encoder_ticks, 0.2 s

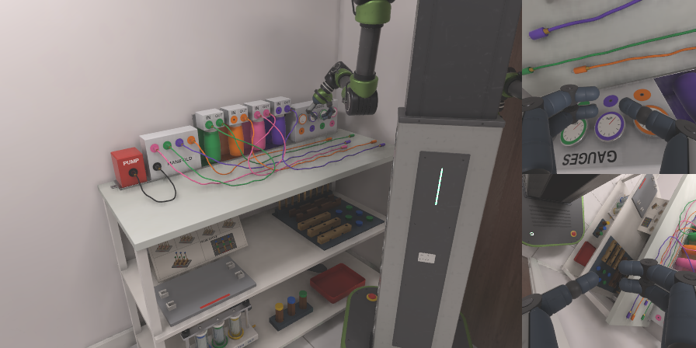R joints -19 -43 140 0 -99 -81, 169 -97 150, -13 63 -77, -11 76 64, 22, tips 0 -20 129, 12 19 131, -12 19 130. L joints 18 5 100 -43 -97 -82, 484 442 123, 22 13 -97, -49 87 1, 22, tips 0 20 130, 12 -19 131, -12 -19 130. Torso joints 758. Base. Camera -1202 175 591, 87 29 -40, 30 -95 -4
1829,1558,3645,2048,921,1131,22,0,-20,129,12,19,131,-12,19,130,2258,2101,3184,1562,949,1119,22,0,20,130,12,-19,131,-12,-19,130,758,0,0,2048

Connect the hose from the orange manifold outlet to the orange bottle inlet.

1830,1559,3645,2048,921,1130,22,0,-20,129,12,19,131,-12,19,131,2205,2144,3068,1574,1015,1169,22,0,21,129,12,-19,131,-12,-19,130,758,0,0,2048
